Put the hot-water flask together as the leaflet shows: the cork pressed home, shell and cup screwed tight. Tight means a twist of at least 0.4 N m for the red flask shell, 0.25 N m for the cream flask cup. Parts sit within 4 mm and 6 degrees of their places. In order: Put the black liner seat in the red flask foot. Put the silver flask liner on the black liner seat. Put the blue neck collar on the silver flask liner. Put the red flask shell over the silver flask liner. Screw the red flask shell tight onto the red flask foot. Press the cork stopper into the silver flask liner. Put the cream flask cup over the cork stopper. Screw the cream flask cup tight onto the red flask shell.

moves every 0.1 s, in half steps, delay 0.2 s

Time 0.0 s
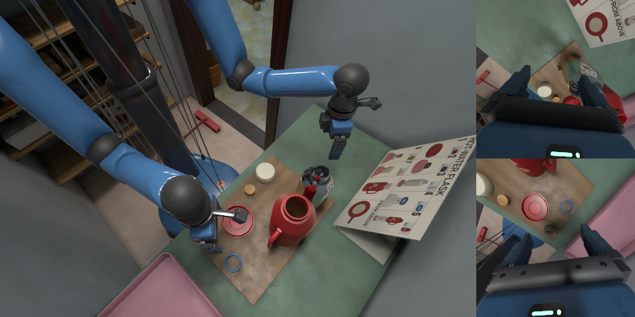C560 R476656286512599498505497400094e407624330 L561656349507599492495493400094e494624395

hold
B498503501
B494510504
B489519507
B485526510
B482532512
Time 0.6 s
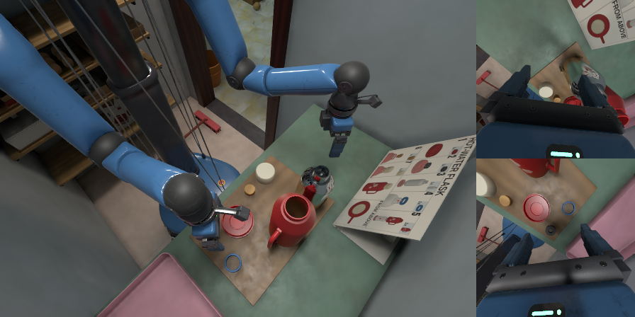C560 R479656290512599499506498400094e410624335 L563655354508599493496493400094e496624401

B480535513
B480535513
B482531511
B485525509
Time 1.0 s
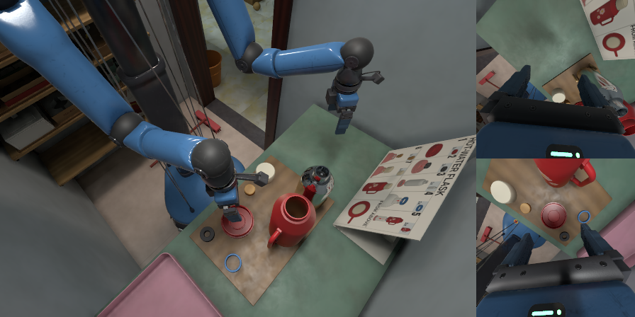C560 R492655313512599498511497401094e419624350 L573656381507599492501492400094e502624420

L496498493 B489517507
B495508504
hold
hold
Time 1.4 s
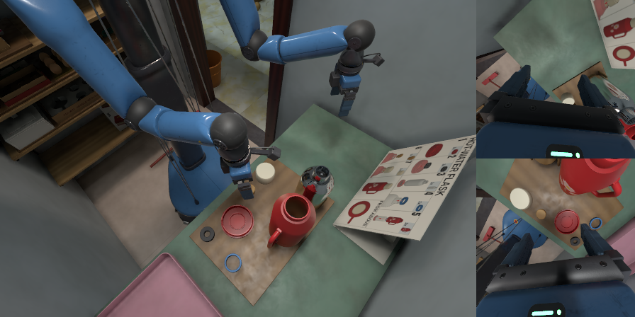C560 R496655321512599498512497401094e424624359 L576656391508599492502492400094e505624431

hold
hold
hold
R482518496497506494469 L492496483491466503472
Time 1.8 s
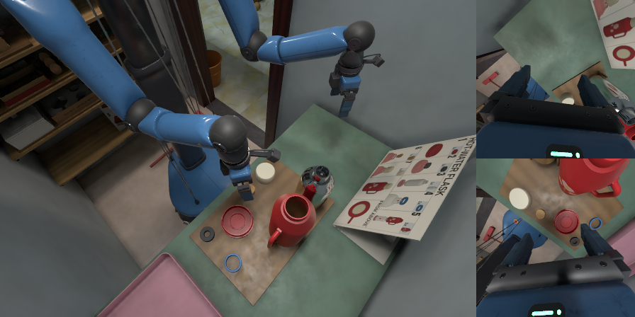C560 R495656319512599499512498401094e424624359 L575656389508599493502493400094e505624430

R462540481496512487500 L482492459482432507500
R449556471495516480500 L478492452479422510500
R444562465493520476500 L478492455479418513500
R442560467493522473500 L481492457477416514500
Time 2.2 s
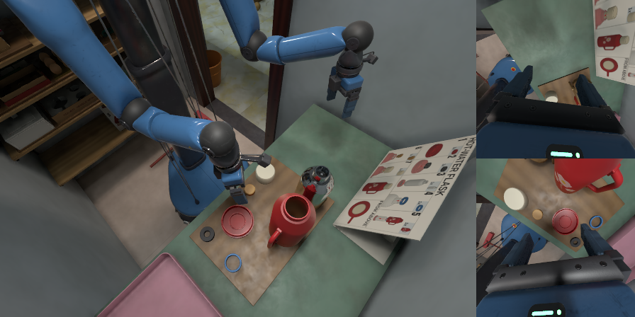C560 R487665316523597494502493400086e414628363 L572654381508598484550482415066e504625430

R449554471493522473500 L485492462477416517500
R455552474493522473500 L485492464476418521500
R455552474495520472500 L486494466476418524500
R452552474496520470500 L486494466477418525500
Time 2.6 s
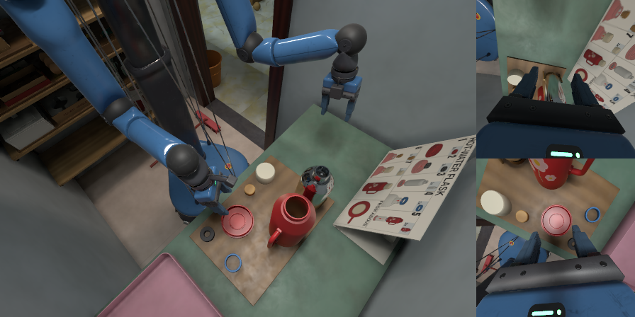C560 R477676310538591485485490402063e397631373 L569653373508596473589481458066e502626430

R451552473497520472500 L486494466477420528500
R448554470499518470500 L486492466477422531500
R448556470499518470500 L486492466477422534500
R452552474500516477500 L486494466476422535500
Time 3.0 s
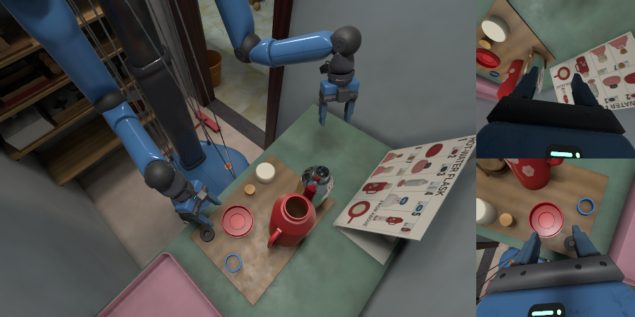C560 R466688303555580477469494405063e390631383 L566651366508592462598500521066e499626431

R459542478500512483500 L488494467477422537500
R470530484500506489500 L488492470477424539500
R480520491499504493500 L488492470475426544500
R492508494 L486494469475428544500
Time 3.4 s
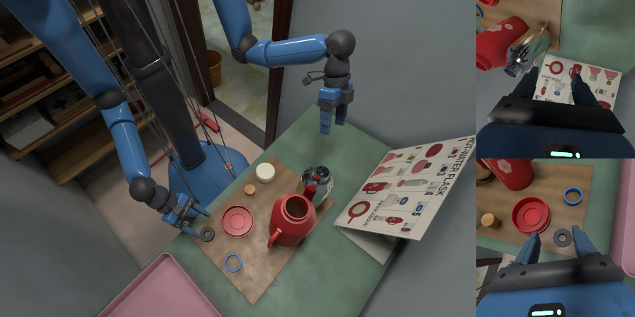C560 R457698298565571472460500408063e390631385 L562650358509586449558537572066e497627432

L485494467475430546500
L485492467475432549500
L488492467477432551500
L488492467477432553500
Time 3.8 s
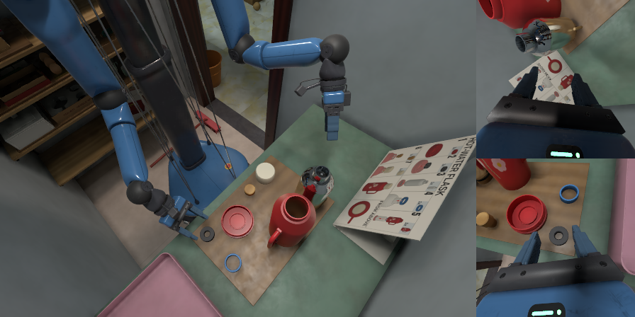C560 R456699298565570471459500409063e390631385 L559648351508580440505559580066e495628433

L486492466475436555500
L486492466474438556500
L483490466475438558500
L482490464477440562500
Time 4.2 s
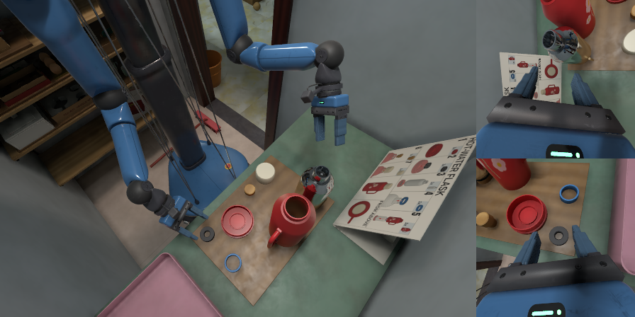C560 R456699298565570471459500409063e390631385 L556647344509572431443561556066e492628433

L483490460475444563500
L482490459475446563500
L482490459477450562500
L485492464481460549500
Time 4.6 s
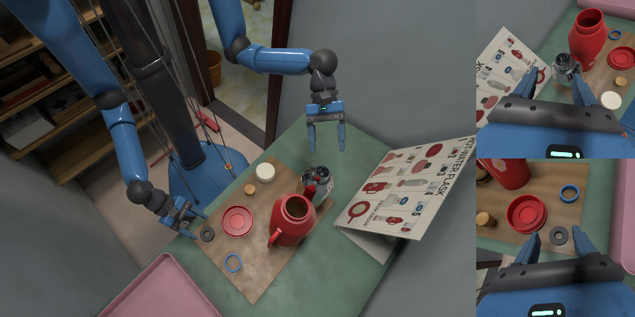C560 R456699298565570471459500409063e390631385 L552645335509563423405528512066e491629433

L488492473487474535500
L493496487493486518500
hold
L499500501500500500500
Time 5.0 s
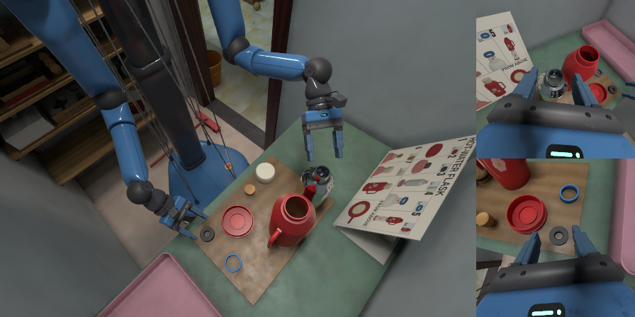C560 R456699298565570471459500409063e390631385 L550643329509557418401500489066e490629432

hold
hold
R509524494
R517546489501498501500
R518548490 L501500499
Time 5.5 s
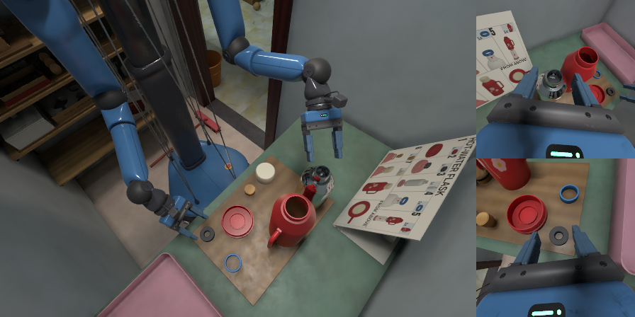C560 R457701297565570471459500409063e391631384 L550643329509557418401500489066e490629432

R517542492 L501500499
R511530494
R507518496
R503510500
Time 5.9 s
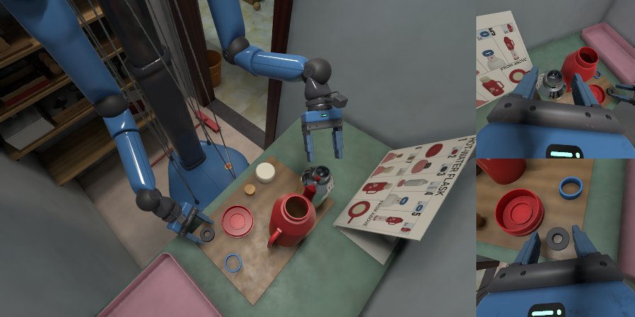C560 R461710295565571472460500408063e393631376 L550644329509557418401500489066e490629432

hold
hold
hold
hold
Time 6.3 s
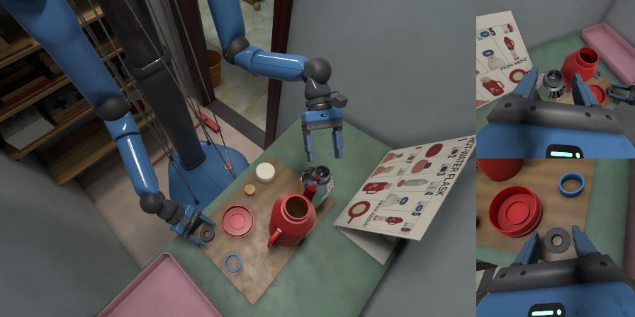C560 R461712295565571472460500408063e394631375 L550643329509557418401500489066e490629432

R500498500500500500460
R500498500500500500460
R500500500500500500460
hold
R500500500500500500460
R500500500500500500490
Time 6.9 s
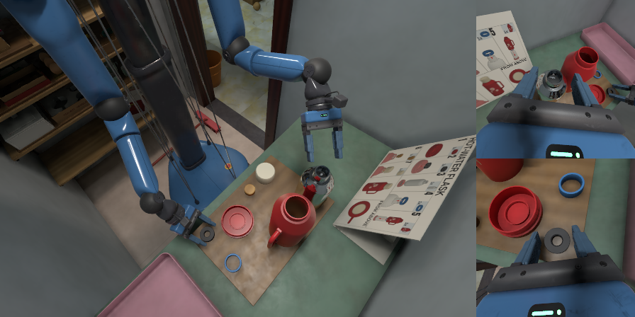C560 R461712295565571472460500408049e394631375 L550643329509557418401500489066e490629432

R501484501500502500490
R503458503500506500490
R511444509500512500500
R528440514500518500500
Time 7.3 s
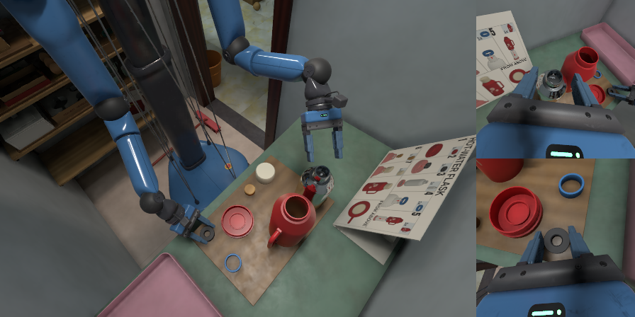C560 R461709295564571471459500409049e393631378 L550644329509557418401500489066e490629432

R549448525
R569464533500498497500
R573484538501490499500
R566502539501486499500
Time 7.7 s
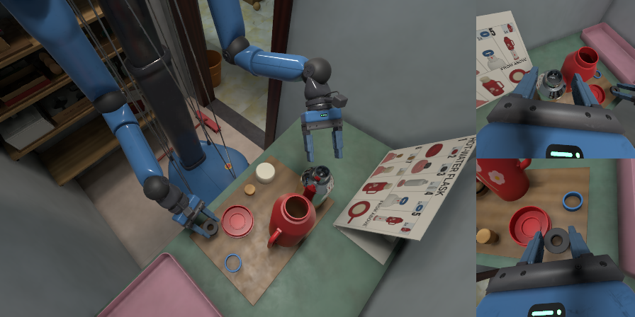C560 R469697300561571466451500413049e390631382 L550643329509557418401500489066e490629432

R551512534501488499500
R532510524500492500500
R515506513
R504502507
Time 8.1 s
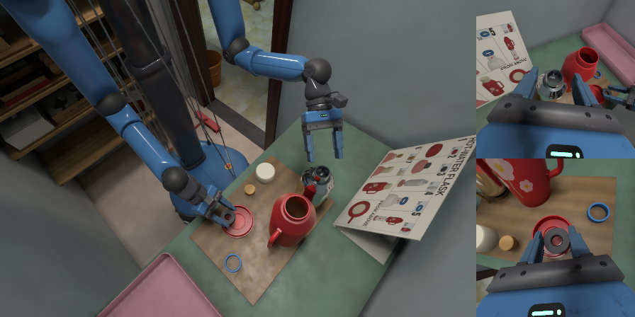C560 R483698307564571471459500409049e392631378 L550644329509557418401500489066e490629432

hold
hold
hold
hold
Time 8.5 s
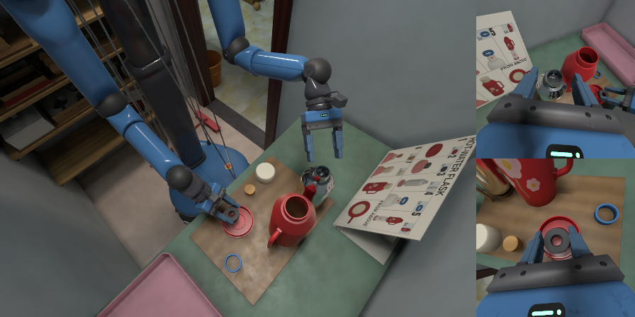C560 R484698308564571472460500408049e392631378 L550643329509557418401500489066e490629432

hold
hold
R499498499
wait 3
R511512494 L500522486
R524526490 L500544472
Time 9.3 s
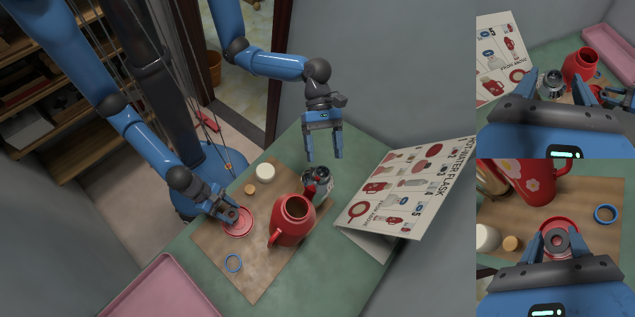C560 R484698308564571472460500408049e392631378 L550643329509557418401500489066e490629432

R523532492 L502548470
R514534494 L503542475501500501500
R504530499 L502530484
R500522500 L500518492
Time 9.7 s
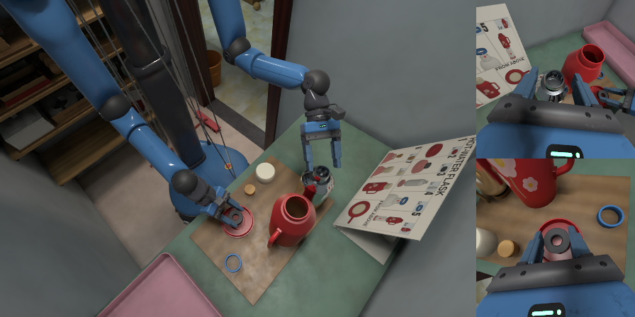C560 R488704306564571472460500408049e397631374 L550652324509557419401500489066e491628430

R499516501
R499514501 L500500500
R500510500 L500500500
R500508500
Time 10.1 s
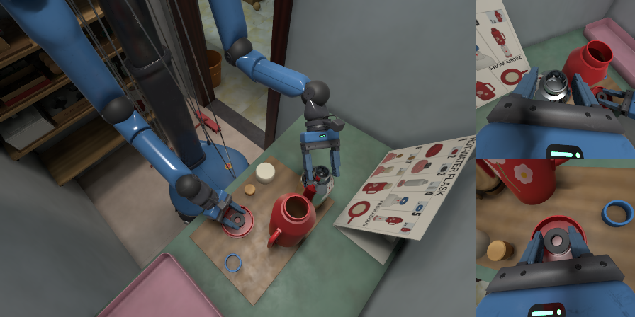C560 R488709306564571472460500409049e399631372 L550656322509558419401499489066e492628429

R500506500
hold
hold
R500502500500500500512 L500500500500500500460
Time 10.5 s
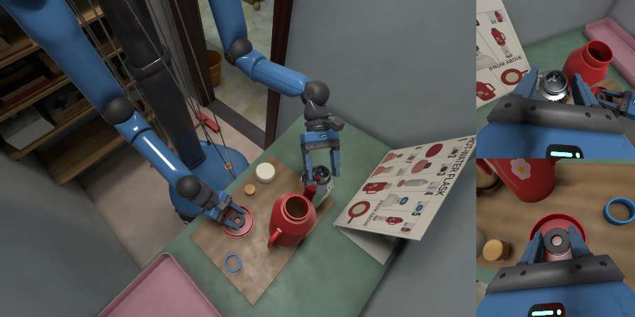C560 R488710306565571472460500408049e399631372 L550656322509558419401500489066e492628429

L500500500500500500460
L500500500500500500460
hold
hold
L500498500500500500460
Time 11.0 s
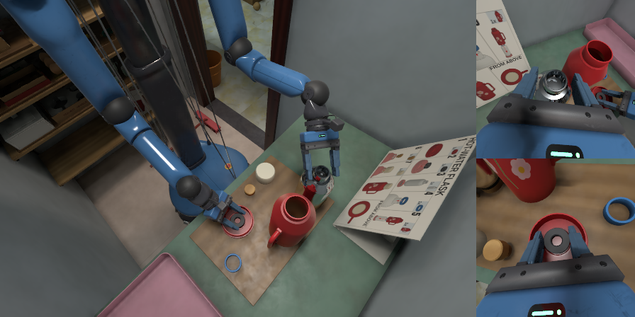C560 R488710306564571472460500408060e399631372 L550656322509558419401500489066e492628429

L500498500500500500460
L500498500500500500490
R497486500 L500490500500500500490
R497464500 L500474500500500500490
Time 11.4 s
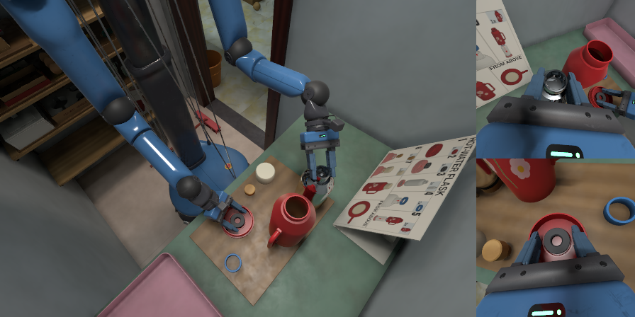C560 R488710306565571472460500408061e399631371 L550656322509558419401500489043e492628429

R494448494499502499500 L500460500499500499500
R485442487497506494500 L499458501
R471450473497508491500 L497456503
R452464457496510493500 L494452506500502500500
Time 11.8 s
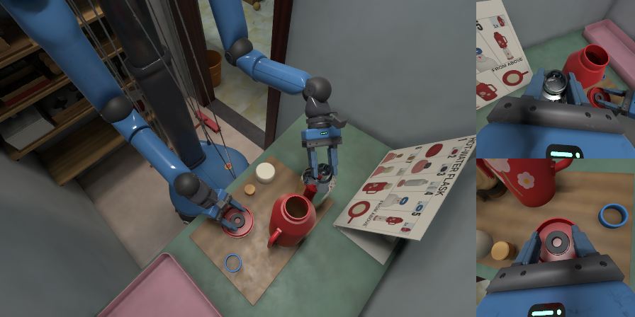C560 R487702305565570470459500409061e395631375 L550651322509558419401500489043e492628428

R438480443494514491500 L481454513
R427494431496514490500 L463458525499502499500
R423502427496514490500 L439466532499504499500
R423504430494514491500 L418474533497504500500
